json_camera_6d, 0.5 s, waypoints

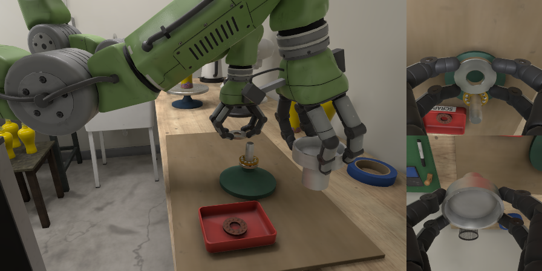R 174 19 392, 31 84 44, -26 -37 89, 59, tips 18 -39 146, 18 36 146, -18 37 146, -18 -40 146. L 88 3 675, 0 92 39, 97 -10 23, 33, tips 18 26 130, 18 -23 130, -18 -24 130, -18 26 130. Base. Camera 1274, 0 -92 -39
{"right": {"position": [0.174, 0.019, 0.392], "rotation": [-0.915, 0.390, -0.102, -0.259, -0.374, 0.891], "gripper": 0.059, "thumb": [0.018, -0.039, 0.146], "index": [0.018, 0.036, 0.146], "middle": [-0.018, 0.037, 0.146], "ring": [-0.018, -0.040, 0.146]}, "left": {"position": [0.088, 0.003, 0.675], "rotation": [-0.253, -0.378, 0.891, 0.967, -0.103, 0.232], "gripper": 0.033, "thumb": [0.018, 0.026, 0.130], "index": [0.018, -0.023, 0.130], "middle": [-0.018, -0.024, 0.130], "ring": [-0.018, 0.026, 0.130]}, "base": [0.000, 0.000, 0.000]}

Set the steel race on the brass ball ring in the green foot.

{"right": {"position": [0.174, 0.019, 0.391], "rotation": [-0.915, 0.390, -0.102, -0.259, -0.374, 0.891], "gripper": 0.045, "thumb": [0.018, -0.022, 0.143], "index": [0.022, 0.013, 0.141], "middle": [-0.014, 0.012, 0.140], "ring": [-0.014, -0.015, 0.141]}, "left": {"position": [0.108, 0.005, 0.603], "rotation": [-0.253, -0.378, 0.890, 0.967, -0.099, 0.233], "gripper": 0.018, "thumb": [0.018, 0.022, 0.129], "index": [0.018, -0.016, 0.128], "middle": [-0.018, -0.016, 0.127], "ring": [-0.018, 0.018, 0.127]}, "base": [0.000, 0.000, 0.000]}
